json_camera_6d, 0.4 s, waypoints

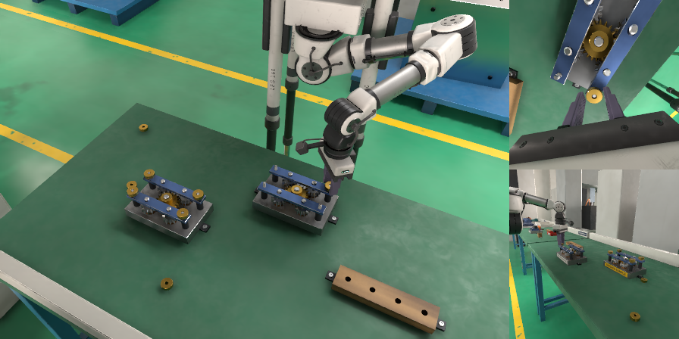R 196 39 1052, 1 69 72, -24 -70 67, 34. Base. Camera 887, -1 -69 -73
{"arm": {"position": [0.196, 0.039, 1.052], "rotation": [-0.971, 0.178, -0.157, -0.237, -0.702, 0.671], "gripper": 0.034}, "base": [0.000, 0.000, 0.000]}

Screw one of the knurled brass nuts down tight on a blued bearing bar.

{"arm": {"position": [0.196, 0.039, 1.052], "rotation": [-0.972, 0.175, -0.155, -0.234, -0.703, 0.672], "gripper": 0.019}, "base": [0.000, 0.000, 0.000]}
